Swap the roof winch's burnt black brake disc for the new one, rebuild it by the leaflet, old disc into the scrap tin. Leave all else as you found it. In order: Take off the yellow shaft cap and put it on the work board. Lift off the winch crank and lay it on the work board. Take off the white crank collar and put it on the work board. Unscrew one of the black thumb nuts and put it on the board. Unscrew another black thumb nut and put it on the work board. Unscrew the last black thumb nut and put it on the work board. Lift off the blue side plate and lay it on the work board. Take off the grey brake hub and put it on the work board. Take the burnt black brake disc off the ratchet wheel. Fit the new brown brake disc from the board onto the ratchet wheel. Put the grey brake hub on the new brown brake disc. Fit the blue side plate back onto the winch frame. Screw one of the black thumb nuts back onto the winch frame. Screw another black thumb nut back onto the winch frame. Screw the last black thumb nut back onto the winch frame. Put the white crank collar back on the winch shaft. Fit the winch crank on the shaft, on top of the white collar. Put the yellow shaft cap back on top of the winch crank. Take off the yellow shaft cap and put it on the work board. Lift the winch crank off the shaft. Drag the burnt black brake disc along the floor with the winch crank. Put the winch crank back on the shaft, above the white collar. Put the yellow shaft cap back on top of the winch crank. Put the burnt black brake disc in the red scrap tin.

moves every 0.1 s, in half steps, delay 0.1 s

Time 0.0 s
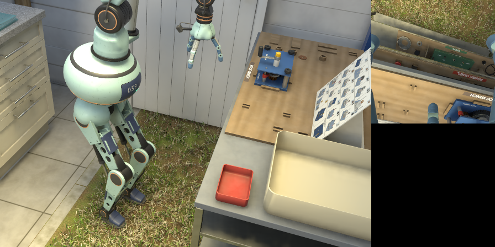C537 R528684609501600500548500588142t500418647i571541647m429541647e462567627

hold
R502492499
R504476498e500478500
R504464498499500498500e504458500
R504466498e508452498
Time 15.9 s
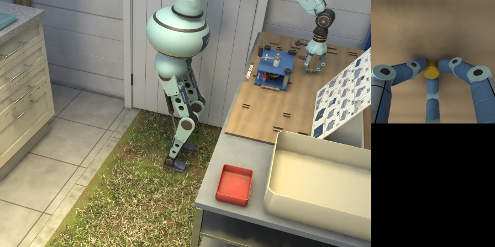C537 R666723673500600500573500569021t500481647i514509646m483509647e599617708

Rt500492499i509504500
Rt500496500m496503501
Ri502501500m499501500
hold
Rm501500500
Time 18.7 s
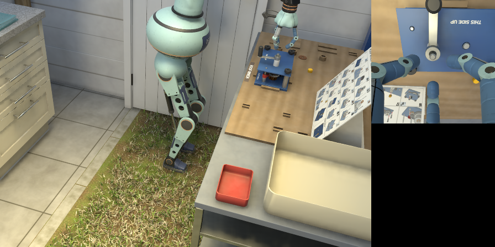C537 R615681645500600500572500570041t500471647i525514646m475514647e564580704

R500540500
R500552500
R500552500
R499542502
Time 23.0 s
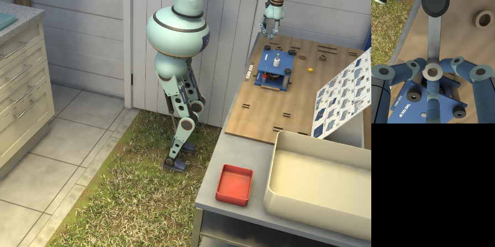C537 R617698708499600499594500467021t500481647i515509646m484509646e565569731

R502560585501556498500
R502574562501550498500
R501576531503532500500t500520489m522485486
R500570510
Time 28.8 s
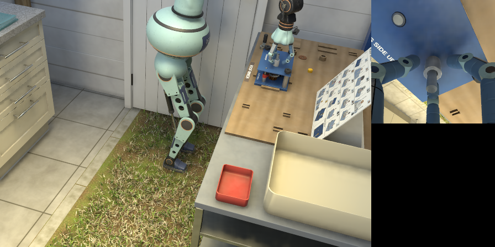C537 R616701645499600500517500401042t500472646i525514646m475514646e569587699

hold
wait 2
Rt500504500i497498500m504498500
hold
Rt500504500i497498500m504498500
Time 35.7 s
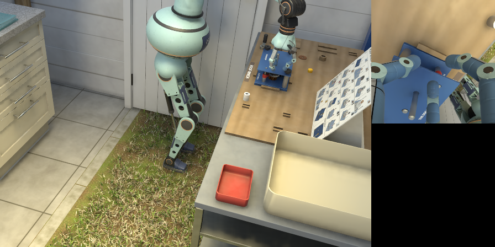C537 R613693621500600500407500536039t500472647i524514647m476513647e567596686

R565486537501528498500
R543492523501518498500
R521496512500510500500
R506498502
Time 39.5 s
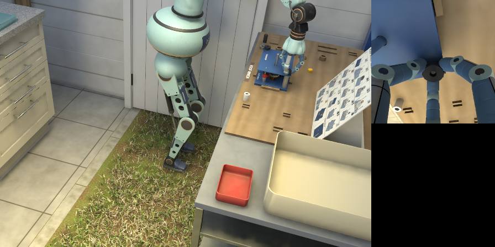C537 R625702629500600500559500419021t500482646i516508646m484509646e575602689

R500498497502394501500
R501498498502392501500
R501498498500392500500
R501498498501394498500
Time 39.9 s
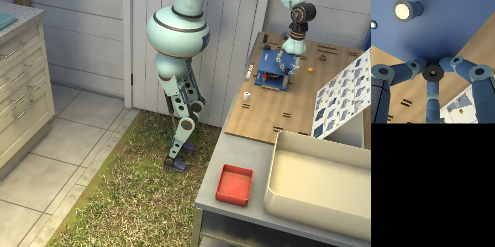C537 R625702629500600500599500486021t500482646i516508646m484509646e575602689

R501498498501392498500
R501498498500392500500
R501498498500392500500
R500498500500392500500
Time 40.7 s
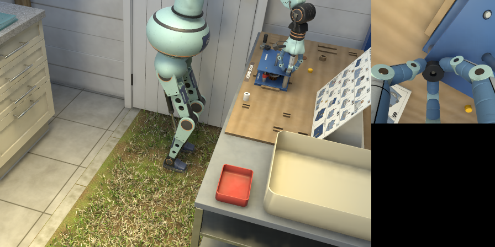C537 R625702628500600500520500598021t500482646i516509646m484509646e575602689

R502498501501400498500
R502498501501438498500
R502498501500478500500
hold
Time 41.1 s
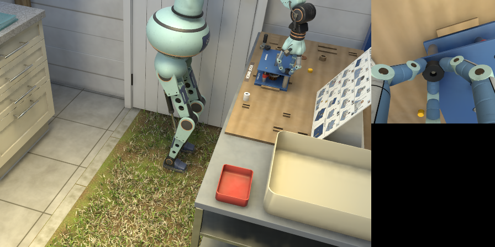C537 R625702628500600500455500589021t500482646i516509647m484509646e575602689

hold
Rt500511495i484492492m515491492
R500498503500504500500t500499500i499500500m500499500
R502498501500508500500t500498500i502501500m498501500
R500498500500518500500t500496500i503502500m497502500
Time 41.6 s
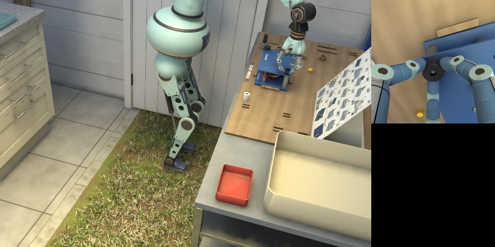C537 R625702628500600500454500589022t500481646i517509647m483510647e575602689

R500500500500554500500t500494499i506504499m495503499
R500500500500592500500t500494500i505504499m495503500
R500500500500610500500
R500500500499610502500t500499501i501501500m498501500
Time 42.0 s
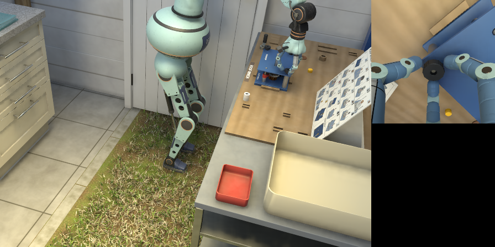C537 R625702628500600500491500600034t500475646i522512647m479512646e575602689

R500500500499610502500
R500500500499610502500
R500500500500612500500
R500500500500612500500
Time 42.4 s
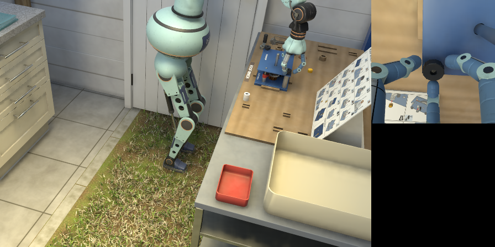C537 R625702628500600500575500566037t500474647i524513647m477513646e575602689

R500500500499612502500
R500500500499610502500
R500500500500610500500
R500500500500610500500
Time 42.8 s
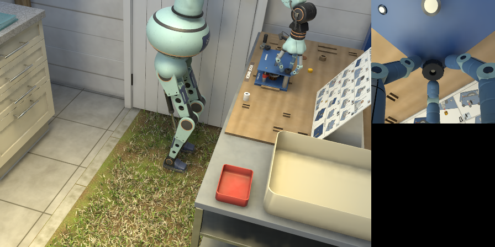C537 R625702629499600500599500489037t500474647i523513647m477513646e575602689

R500500500500612500500
R500500500500612500500
R500500500499610502500
R500500500499610502500
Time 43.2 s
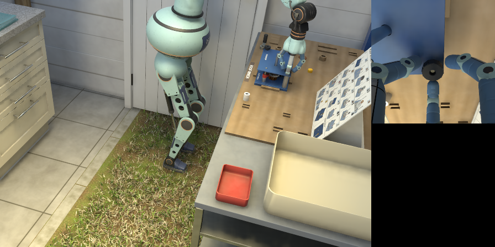C537 R625702628500600500566500425037t500474647i523513647m477513646e575602689

R500500500500610500500
R500500500500610500500
R500500500499610502500
R500500500499612502500
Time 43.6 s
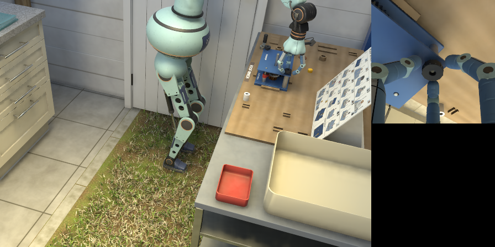C537 R625702628500600501479501402037t500474647i523513647m477513646e575602688

R500500500498610499500
R500500500498608499500
R499500502499610502500
R500500500499612502500
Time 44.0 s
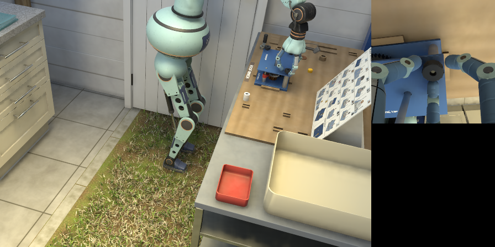C537 R625702628500600500414500449037t500474647i523513647m477513646e575602689

R500500500500610500500
R500500500500610500500
R500500500499612502500
R500500500499602502500
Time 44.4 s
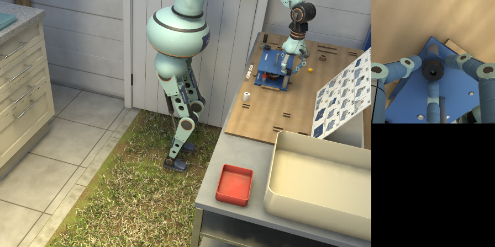C537 R625702628500600500404500529037t500474647i523513647m477513646e575602689

R500500500500566500500
hold
hold
hold
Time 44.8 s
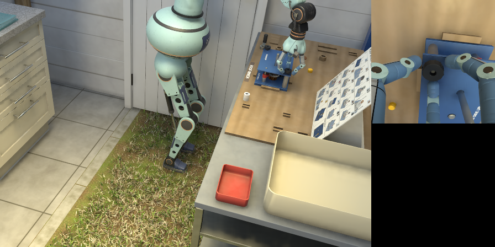C537 R625702628500600500423500564037t500474647i523513647m477513646e575602689

Rt500506500i496498500m504498500
hold
R500500500500498500500t500506500i496498500m504498500
R500500500500494500500t500506500i496498500m504498500
R500500500500486500500t500503500i496498500m504498500
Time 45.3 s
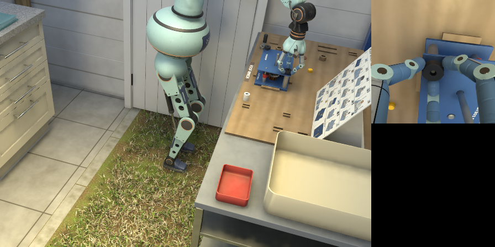C537 R625702628500600500422500563028t500480647i520511647m481511646e575602689

R500500500500472500500t500500499i496498500m501499500
R500500500500438500500t500503499i499499500
R500500500500406500500t500508497i495496497m507497497
R500500500501394498500t500512496i491493495m511494495
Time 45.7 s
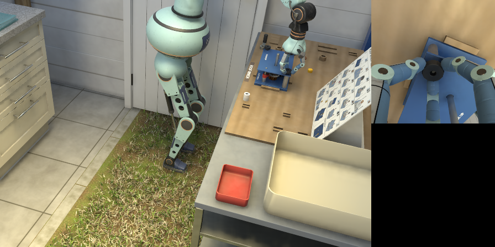C537 R625702628500600500406500533025t500480647i517511647m481510647e575602689

R500500500501390498500t500514494i487490493m515492493
R499500502501390498500t500513494i488490493
R499500502500390500500
R500500500500390500500m512492493
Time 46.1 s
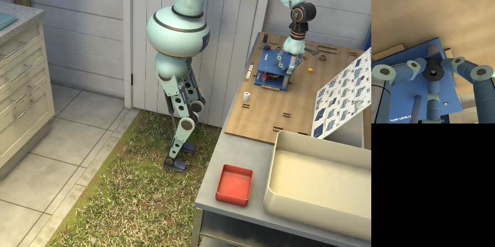C537 R625702629500600501411500454022t500482647i516510646m483510646e575602689

R500500500501388498500
R498500499501390498500
R498498499501392498500
R500498500500390500500
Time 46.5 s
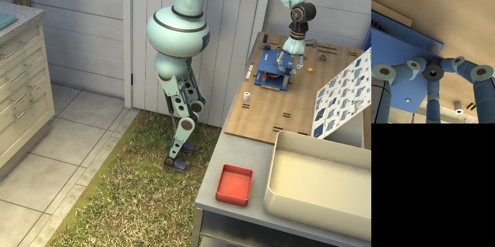C537 R625702629500600501464501407022t500482647i516510646m483510646e575602689

R500500500500390500500
R500498500501390498500
R500498500501390498500i489489493m512493494
R500500500500390500500
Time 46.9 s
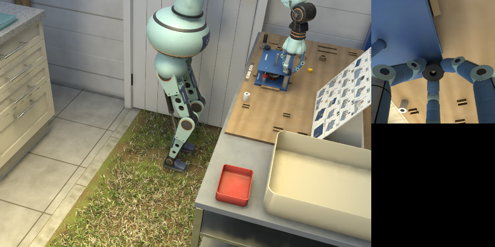C537 R625702629500600501553501415022t500482647i516510646m483510646e575602689

R501500498500390500500
R501498498501390498500
R500498500501388498500
R500500500500390500500
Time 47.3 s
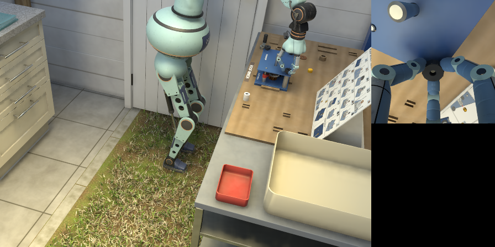C537 R625702629500600501598500482022t500482647i517510646m484510646e575602689

R500500500498392499500
R500498500501390498500
R501498498501388498500
R501500498500390500500m511492494
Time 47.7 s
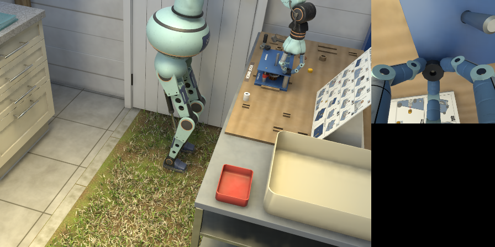C537 R625702629500600501580500560022t500482647i517510646m484510646e575602689

R500498500500392500500
R500498500500392500500
R500500500501390498500
R500498500501390498500
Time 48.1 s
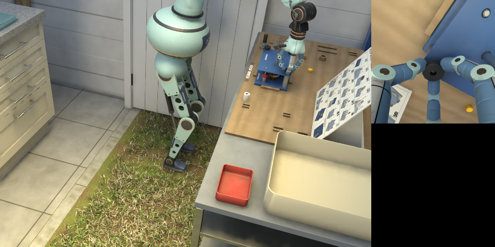C537 R625702628500600500521500598022t500482647i517510646m484511646e575602689

R500498500501396498500i488489493m510491495
R500500500500436500500
R500500500498478499500
Rt500511495i491490494m508492495
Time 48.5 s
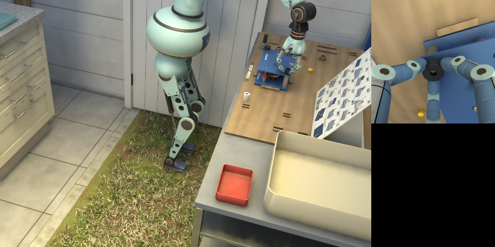C537 R625702628500600500453500588022t500482647i517510646m483510646e575602689

R500500500500500500500t500509496i493492495m506494496
Rt500507497i494494496m505495497
Rt500503499i498498499m502498499
R500500500500502500500t500499500i501500500m499500500
R500500500500508500500t500497500i503501500m498502500
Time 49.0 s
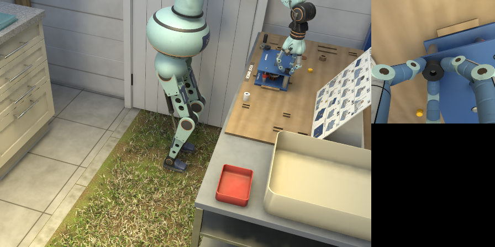C537 R625702629500600500453500588024t500481647i517510646m483511646e575601689

R500500500500520500500t500495500i504502500m496502500
R500500500500554500500t500492499i506504500m493503500
R500500500500590500500t500495499i503502500m496502500
R500500500500606500500m498501500
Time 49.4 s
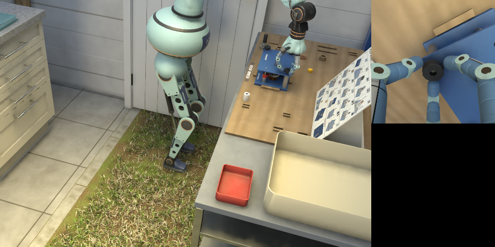C537 R625702629500600500481500598036t500474647i522513646m478513646e574601689

R500500500500612500500
R500500500502612501500
R500500500500610503500
R500500500499612502500
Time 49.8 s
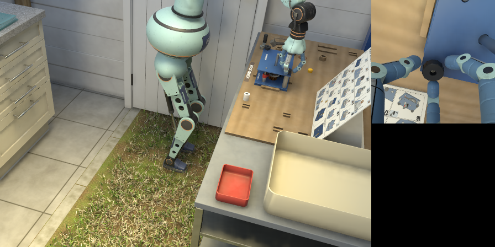C537 R625702629500600500560500580037t500473646i523513646m477514646e574601689

R502500501500610500500
R500500500500610500500
R500500500500610500500
R500500500500610500500
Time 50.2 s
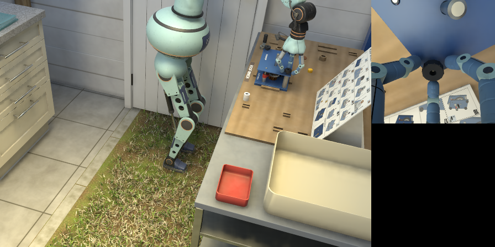C537 R625702629500600500600500510037t500473646i523513646m477514646e575602689

R500500500499610502500
R500500500499612502500
R500500500500610500500
R500500500500612500500
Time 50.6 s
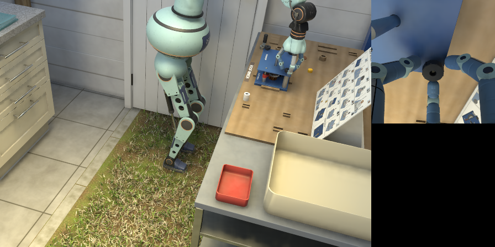C537 R625702629500600500574500433037t500473646i523513646m477514646e575602689

R500500500500610500500
R500500500500610500500
R500500500500612500500
R500500500500612500500
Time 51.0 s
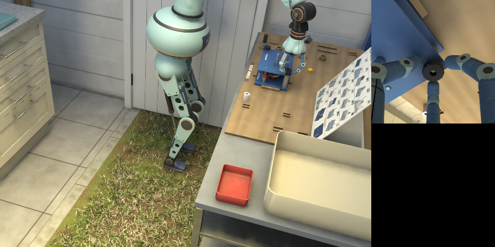C537 R625702629500600500500500400037t500473646i523513646m477514646e575602689

R500500500499610502500
R500500500499612502500
R500500500500612500500
R500500500500612500500
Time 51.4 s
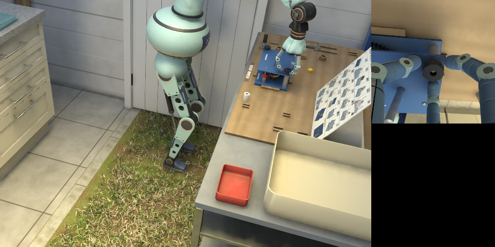C537 R625702629500600500426500432037t500473646i523513646m477514646e575602689

R500500500500612500500
R500500500499608502500
R500500500499610502500
R500500500499612502500
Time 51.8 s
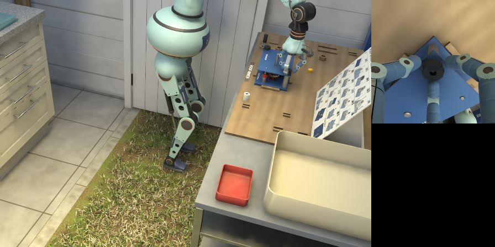C537 R625702629500600500400500509037t500473646i523513646m477514646e575602689

R500500500500602500500
R500500500500564500500
R500500500500522500500
hold
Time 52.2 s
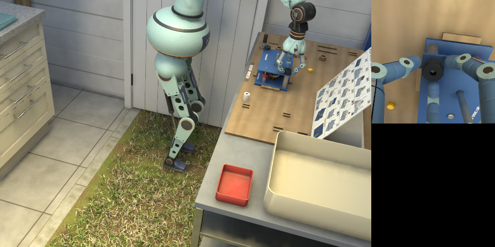C537 R625702629500600500423500564037t500473646i523513646m477514646e574602689

hold
Rt500504500i496498500m503498500
hold
R500500500500498500500t500504500i496498500m503498500
R500500500500494500500t500504500i496498500m504498500
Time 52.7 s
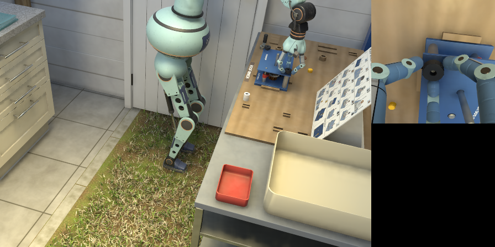C537 R625702629500600500423500564031t500477646i520512646m479512646e575602689

R500500500500486500500t500504500i496498500m503498500
R500500500500472500500t500504500i496498500m504498500
R500500500500438500500t500499500i500499500m504498500
R500500500500406500500t500502499i498498499m502499499
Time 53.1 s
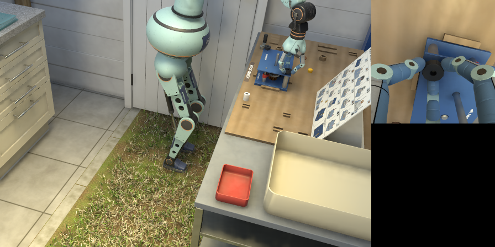C537 R625702629500600500416500555025t500479647i517511647m482511646e575602689

R500500500500394500500t500506497i493494496m507497496
R500500500501390498500t500510496i487491493m512494494
R501500498501390498500t500510496i486491493m514493494
R501498498501390498500m513494494
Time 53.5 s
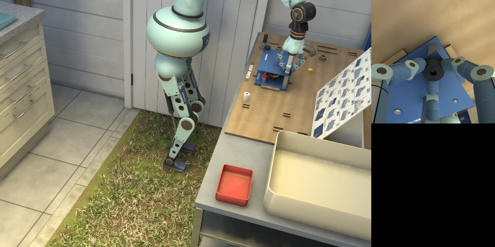C537 R625702629500600500404500472023t500481646i516511646m483508646e575602689

R500498500498392499500
R500498500498392499500m514495493
R500498500501390498500i488491493
R500500500501390498500
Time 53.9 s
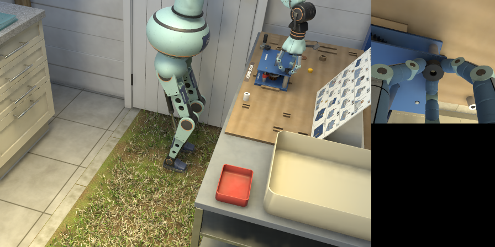C537 R625702629500600500446500416022t500481646i515511646m482508646e574601689

R501498498500390500500
R500498500500390500500
R502498501501390498500i488491493m514496494
R500498500501390498500
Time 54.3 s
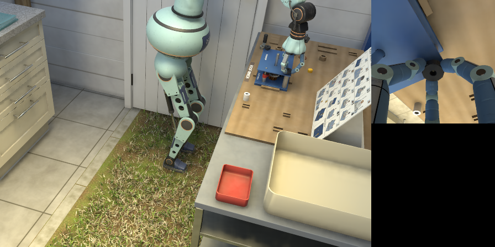C537 R625702629500600500535500406022t500481646i516511646m483508646e574602689

R500498500500390500500
R502498501500390500500
R502498501500392500500
R500498500500388500500
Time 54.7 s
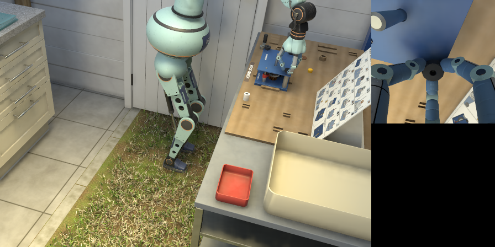C537 R625702628500600500592500462022t500481646i516510646m483508646e575602689

R500498500500390500500
R500498500501390498500
R500498500501390498500
R500498500500392500500t500510496i487491493m513497495
